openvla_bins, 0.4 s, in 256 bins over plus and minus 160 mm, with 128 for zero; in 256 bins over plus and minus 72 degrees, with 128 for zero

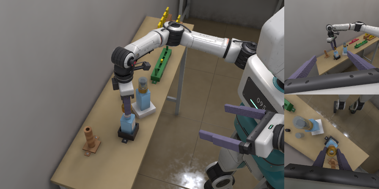R -61 50 1177, 2 67 74, 19 73 -66, 40. L 212 76 838, -72 -16 68, 66 -49 58, 128. Camera 1088, -1 -67 -75

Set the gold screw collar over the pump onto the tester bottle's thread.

128 146 149 128 128 128 73 128 128 128 128 128 128 255
